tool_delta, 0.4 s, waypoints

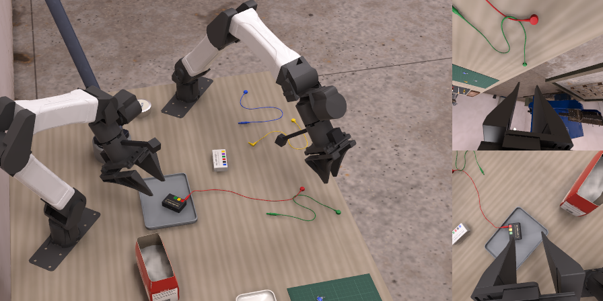R -162 1207 1245, 44 87 -22, -45 0 -89, 51. L 244 1225 1294, 44 79 -43, 71 -1 70, 30. Camera 1311, 0 66 75, 100 0 0

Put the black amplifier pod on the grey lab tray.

R502513495500500500500 L503500489500500500500
